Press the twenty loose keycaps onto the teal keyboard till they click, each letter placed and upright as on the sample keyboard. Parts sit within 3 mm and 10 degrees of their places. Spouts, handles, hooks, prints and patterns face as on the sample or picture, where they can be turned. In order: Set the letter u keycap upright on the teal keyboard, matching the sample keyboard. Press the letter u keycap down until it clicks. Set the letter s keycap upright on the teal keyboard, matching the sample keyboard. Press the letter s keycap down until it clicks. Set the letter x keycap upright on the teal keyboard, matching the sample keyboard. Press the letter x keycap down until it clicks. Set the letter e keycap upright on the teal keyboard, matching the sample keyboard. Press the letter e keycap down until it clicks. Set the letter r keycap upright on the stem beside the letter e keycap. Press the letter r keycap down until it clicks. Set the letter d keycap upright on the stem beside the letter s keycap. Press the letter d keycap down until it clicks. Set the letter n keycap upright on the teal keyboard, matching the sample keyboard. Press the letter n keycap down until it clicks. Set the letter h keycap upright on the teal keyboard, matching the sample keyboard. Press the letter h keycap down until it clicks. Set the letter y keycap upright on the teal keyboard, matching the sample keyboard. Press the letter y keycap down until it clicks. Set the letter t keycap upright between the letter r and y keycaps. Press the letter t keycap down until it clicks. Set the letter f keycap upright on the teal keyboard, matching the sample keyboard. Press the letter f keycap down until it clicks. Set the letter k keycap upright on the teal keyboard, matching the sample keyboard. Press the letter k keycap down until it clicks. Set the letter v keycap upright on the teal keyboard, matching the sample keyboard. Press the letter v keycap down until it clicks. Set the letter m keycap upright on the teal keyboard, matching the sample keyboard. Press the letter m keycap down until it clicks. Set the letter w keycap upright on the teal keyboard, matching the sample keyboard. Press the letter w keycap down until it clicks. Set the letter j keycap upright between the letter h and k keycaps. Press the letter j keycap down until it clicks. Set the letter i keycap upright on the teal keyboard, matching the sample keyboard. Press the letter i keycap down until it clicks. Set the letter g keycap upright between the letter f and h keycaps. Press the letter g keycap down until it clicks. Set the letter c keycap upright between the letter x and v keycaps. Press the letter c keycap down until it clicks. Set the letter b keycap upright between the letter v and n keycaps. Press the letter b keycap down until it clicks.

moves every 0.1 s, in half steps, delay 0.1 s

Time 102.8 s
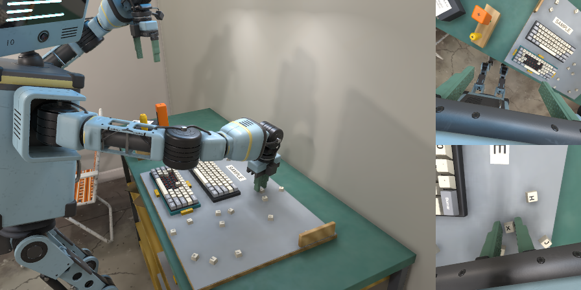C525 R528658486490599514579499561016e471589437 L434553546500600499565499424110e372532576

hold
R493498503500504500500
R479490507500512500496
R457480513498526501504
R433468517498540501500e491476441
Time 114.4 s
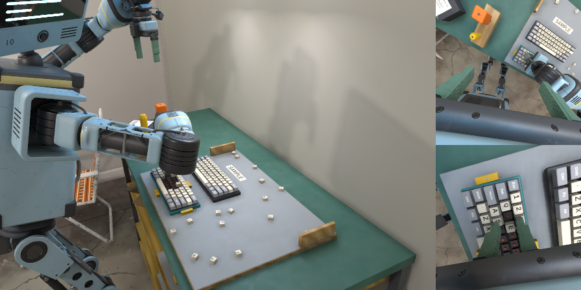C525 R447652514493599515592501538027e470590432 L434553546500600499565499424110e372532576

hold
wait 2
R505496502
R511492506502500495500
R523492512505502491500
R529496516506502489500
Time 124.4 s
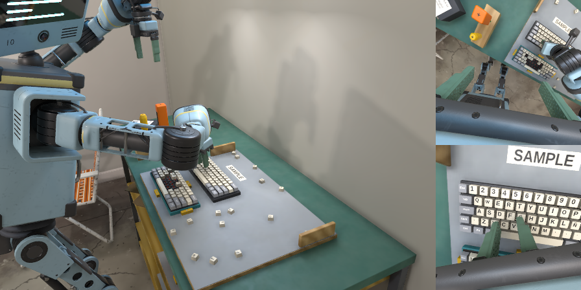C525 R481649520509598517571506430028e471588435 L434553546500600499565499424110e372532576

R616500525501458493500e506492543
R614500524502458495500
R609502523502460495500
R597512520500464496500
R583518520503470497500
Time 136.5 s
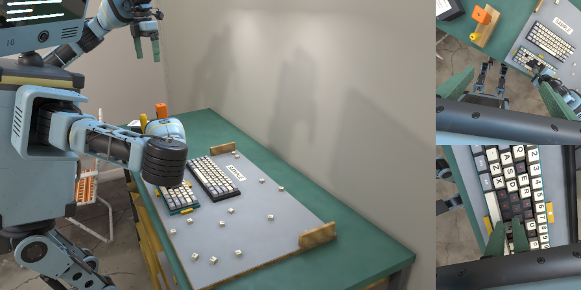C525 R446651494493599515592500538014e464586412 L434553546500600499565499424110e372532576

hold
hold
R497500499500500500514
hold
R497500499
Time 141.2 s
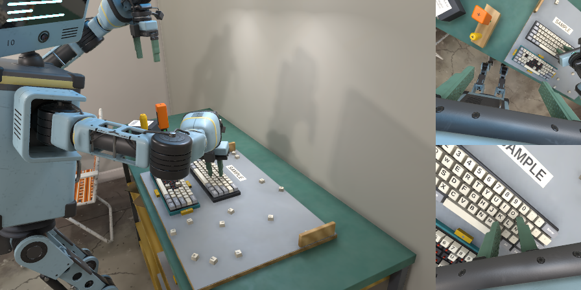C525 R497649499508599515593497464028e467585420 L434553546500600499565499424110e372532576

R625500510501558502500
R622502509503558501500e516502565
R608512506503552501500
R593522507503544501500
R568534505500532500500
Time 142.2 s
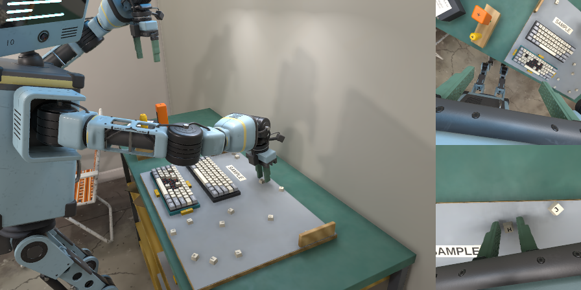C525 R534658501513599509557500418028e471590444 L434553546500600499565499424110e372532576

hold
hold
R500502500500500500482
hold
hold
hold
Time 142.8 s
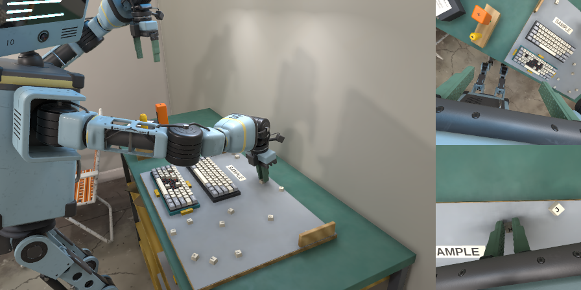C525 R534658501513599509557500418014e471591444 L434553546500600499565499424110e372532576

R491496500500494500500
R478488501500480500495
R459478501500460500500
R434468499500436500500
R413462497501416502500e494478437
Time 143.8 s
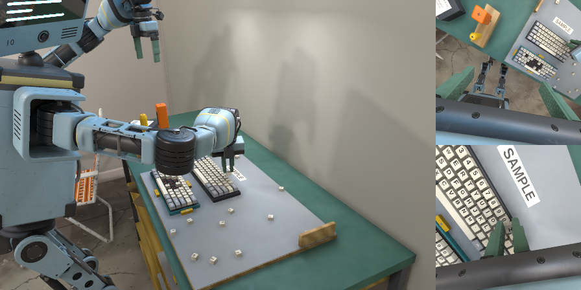C525 R495646500496599516595499530014e468585422 L434553546500600499565499424110e372532576

R388502489499390503500e494500483
R389500488501390502500e495500489
R389500488500390500500e498500496
R393502487500392500500e502502505
R399504486498398501500
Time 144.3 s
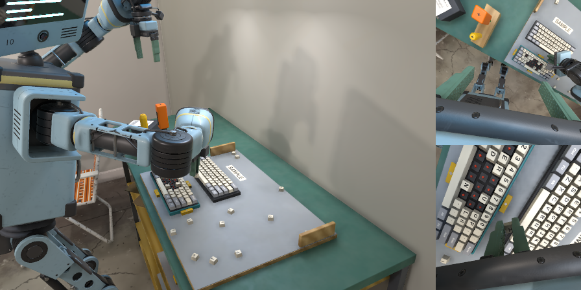C525 R465646498485599505523499597014e467585419 L434553546500600499565499424110e372532577

R413510487498408501500
R432514491501426502500
R454514494501448502500
R472510497500470500500
R488506499
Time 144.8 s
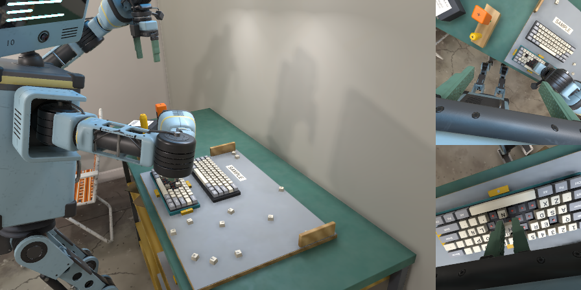C525 R448649496485599496465499593014e468587423 L434553546500600499565499424110e372532576

hold
hold
R502502499
R504506500
R503514501
R500520500
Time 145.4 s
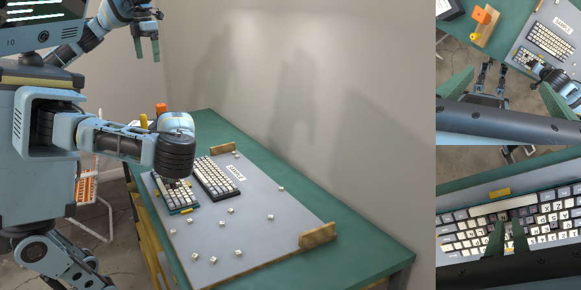C525 R448650495485599495463499593014e468588423 L434553546500600499565499424110e372532576

R500514500
hold
hold
R500500500500500500514
hold
hold
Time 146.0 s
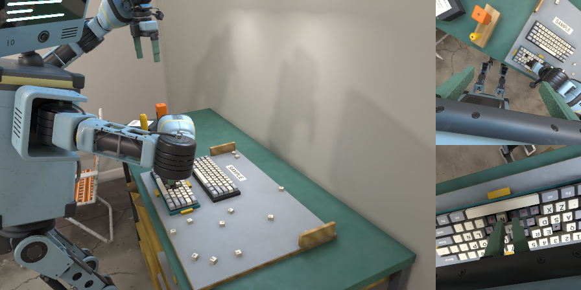C525 R448653496485599495463499593015e468589423 L434553546500600499565499424110e372532576

hold
R500498500
R498494505501500502500
R494488511503502503500
R490490522508502503500
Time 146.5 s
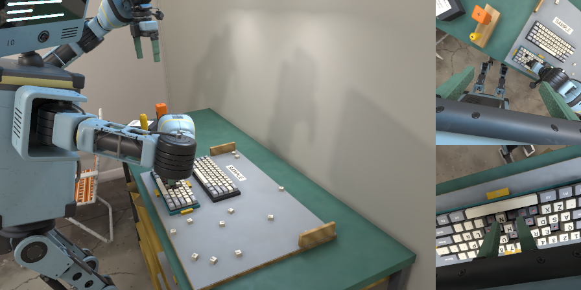C525 R448651497484599496463497593028e468589424 L434553546500600499565499424110e372532576

R484496529511502504500
R489510520508502503500
R496522506
R501528497
R500536496
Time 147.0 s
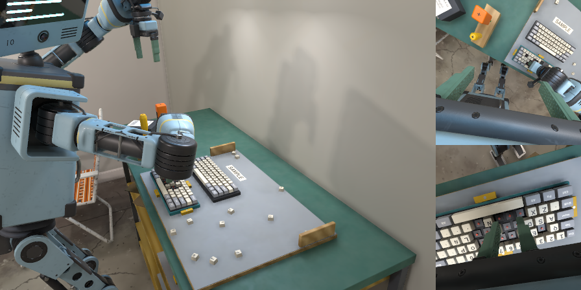C525 R446652501483598502464492593027e468590425 L434553546500600499565499424110e372532576

R502536495
R502536495
hold
hold
R501514497e498496496
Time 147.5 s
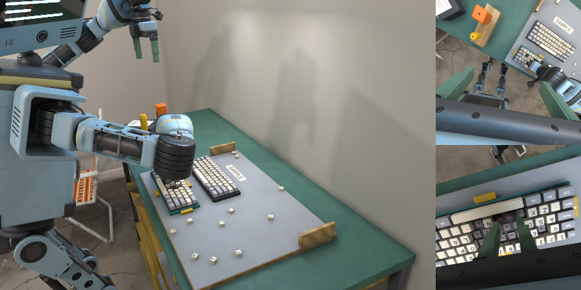C525 R446652501484599501464493593027e468590425 L434553546500600499565499424110e372533577

R503496497
R511490486502502504500
R524486471501504502500
R539486450500508500500
R556488429499510498500
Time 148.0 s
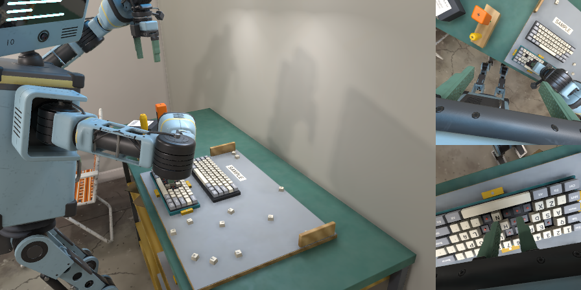C525 R449650496482598502467492594028e468588422 L434553546500600499565499424110e372532576

R570494412497514499500
R580498400496516500500
R584500399496516500500
R585500396496516500500
R583502397496516500500
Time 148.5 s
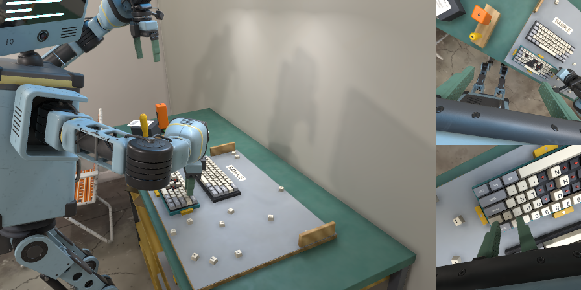C525 R470648471484599501480495598028e458580400 L434553546500600499565499424110e372532576

R582504400496518500500
R574512410496516500500
R564522423496512500500
R547530444497508499500
R531534462497506499500
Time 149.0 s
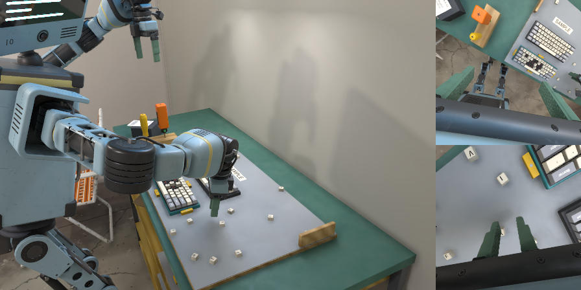C525 R489652446484599500494499600028e450576391 L434553546500600499565499424110e372532576

R514530483
R503522497
hold
R500504500
hold
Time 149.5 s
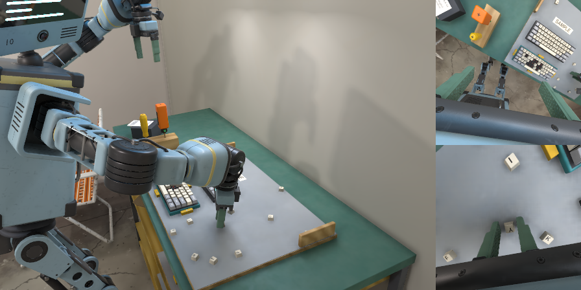C525 R492657442484599499496500600028e451577391 L434553546500600499565499424110e372532576

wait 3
R498500501
hold
hold
R500500500500500500482
hold
hold
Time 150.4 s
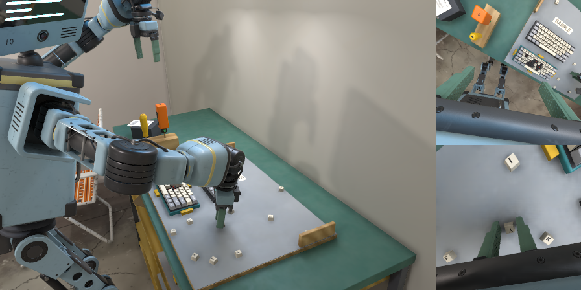C525 R492657442484599499495500600020e451577391 L434553546500600499565499424110e372532576

hold
R499498503
R491492513500498500496
R479484527500496500504
R465472549500492500500
R452462568500488500500
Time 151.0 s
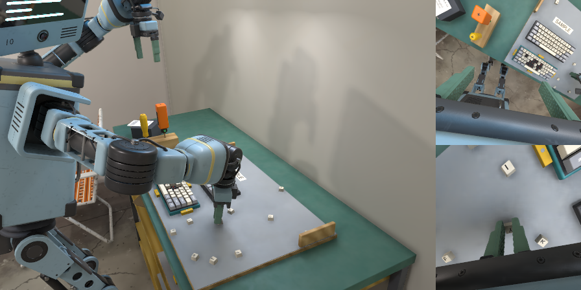C525 R490656445484599499494500600014e451577391 L434553546500600499565499424110e372532576

R439460584500484500500
R431464595500482500500
R428476598501482502500e537512549
R428486598501484502500
R430494597500484500500
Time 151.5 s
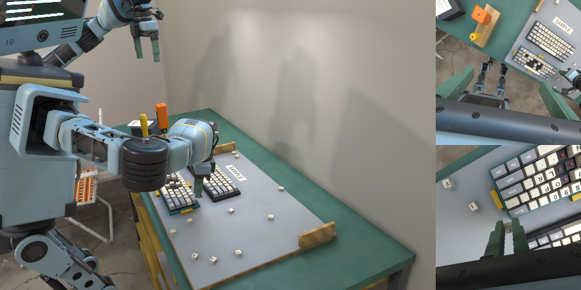C525 R473647469484599497479499598014e457579399 L434553546500600499565499424110e372532576

R430500597500482500500
R435510589501484502500
R442516576501486502500
R459516556500490500500
R474514536500494500500
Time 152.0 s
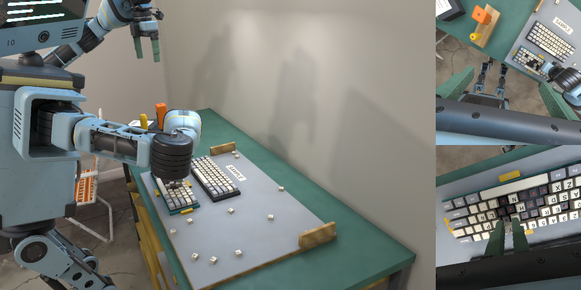C525 R455648494484599495465499594014e468586421 L434553546500600499565499424110e372532576

R488508516
hold
hold
hold
R500500500
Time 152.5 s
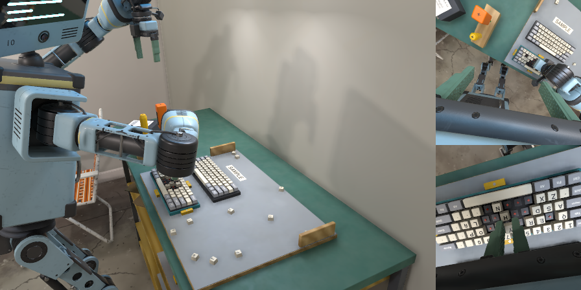C525 R452649498484599494462499593014e469589426 L434553546500600499565499424110e372532576

R500504500
R500510500500502500500
R500514500e500498500
R500512500
R500508500
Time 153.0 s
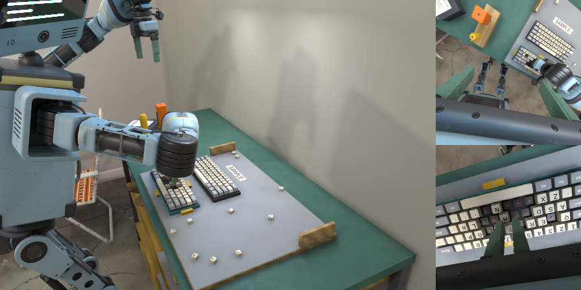C525 R452652498484599494463499593014e469589426 L434553546500600499565499424110e372532576

hold
hold
R500500500500500500514
hold
R502500499
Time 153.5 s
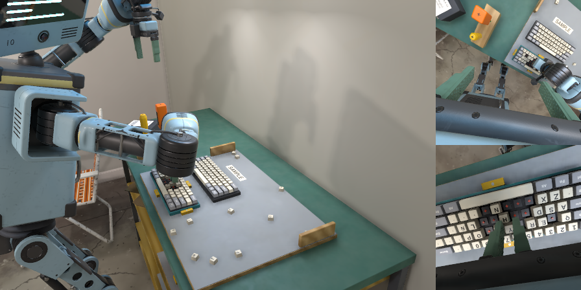C525 R452652499484599494463499593023e469589426 L434553546500600499565499424110e372532577

hold
hold
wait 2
R498496505503500501500
R494490511505500502500
R490492522509502505500
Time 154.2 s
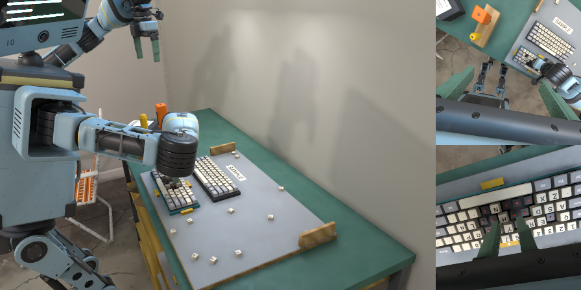C525 R452652499483599496463498593028e469589426 L434553546500600499565499424110e372532576

R486498528511502506500
R491510519508502503500
R496522506
R499528498
R500536496
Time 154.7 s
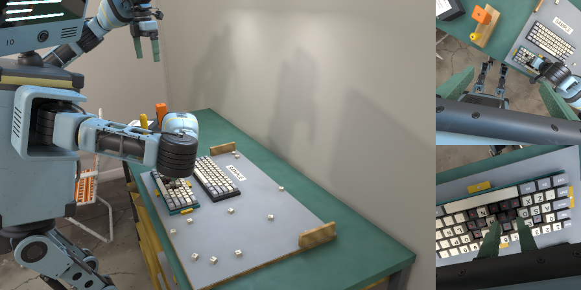C525 R450652504482598502465492593028e469590427 L434553546500600499565499424110e372532576

R500536496
hold
hold
hold
R498514496
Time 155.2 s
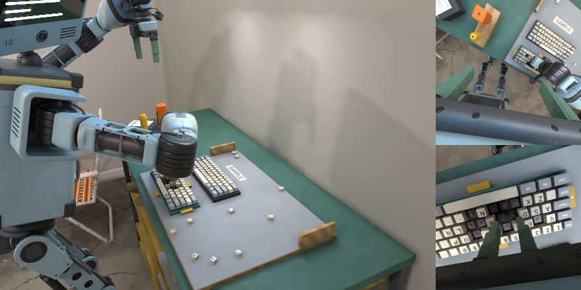C525 R450652504483598501465493593027e469590428 L434553546500600499565499424110e372532577

R500496496
R504490485502504504500
R511486466503510501500
R520486438500520500500
R532486415500526500500
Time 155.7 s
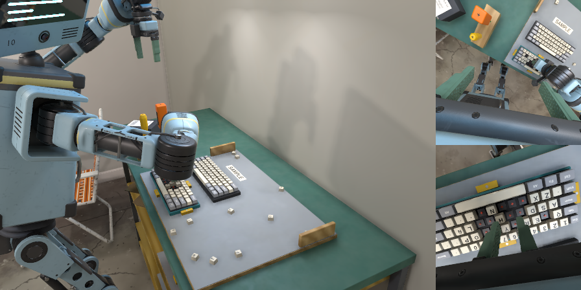C525 R451650498482598502470492595028e468589423 L434553546500600499565499424110e372532576

R541492396498532501500
R545498381497536499500
R547500376497538499500
R546500378496538502500
R548502378496538502500
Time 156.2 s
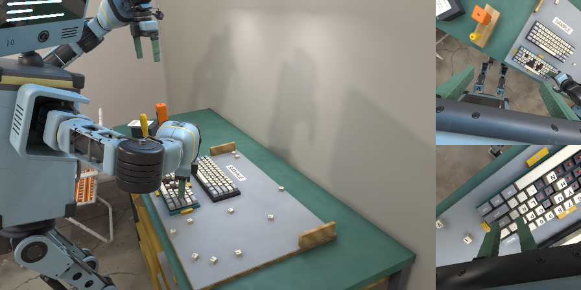C525 R463648468484598506502494600028e454579395 L434553546500600499565499424110e372532576

R550502377496538500500
R548500378496538500500e435468448
R548500378496538502500e438476455
R550502377498538501500
R548506382496536502500
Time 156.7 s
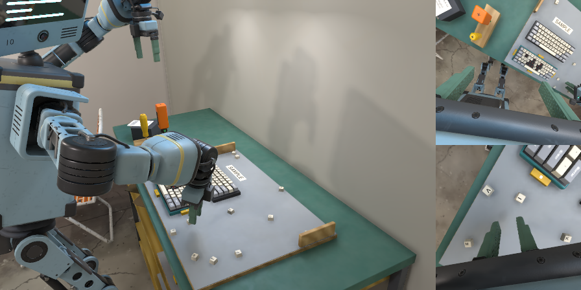C525 R476648434486599509538497593028e435568378 L434553546500600499565499424110e372532576

R545512390496534500500
R538522408496530500500
R527530433498522501500
R519534454498514501500
R510528478
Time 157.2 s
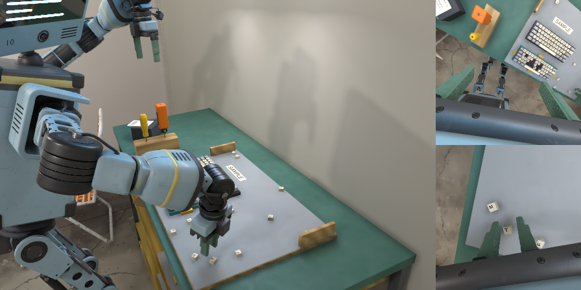C525 R486654408488599510562499579028e430565375 L434553546500600499565499424110e372532576

R503520497
R499512503
hold
hold
hold
R500500500500500500482
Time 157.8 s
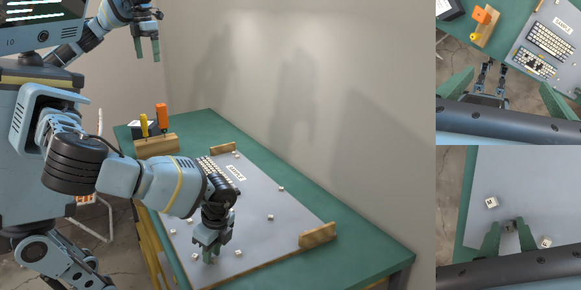C525 R486657407488599510562500578028e431566376 L434553546500600499565499424110e372532576

R500498500
hold
hold
R497496508500506500500e494506496
R493490523500516500496
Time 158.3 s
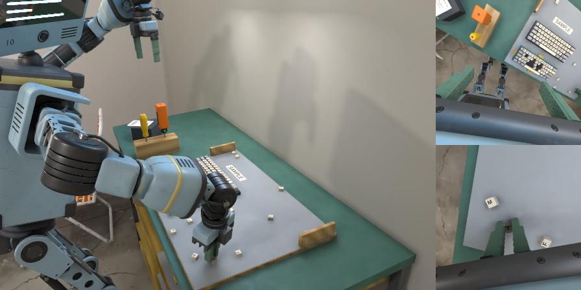C525 R486656407488599510562500578014e431566376 L434553546500600499565499424110e372532576

R485478549500530500505
R475466575500544500500
R467464594498556501500
R464466601498562501500
R464472606500564500500
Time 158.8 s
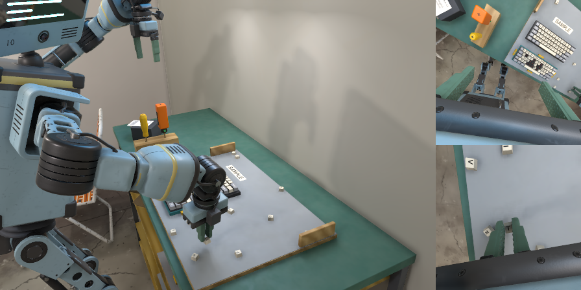C525 R481650423492599513584500554014e429565375 L434553546500600499565499424110e372532576

R466480605500564500500
R468490600501562502500
R467496598501562502500
R467498598500564500500
R468498600500564500500
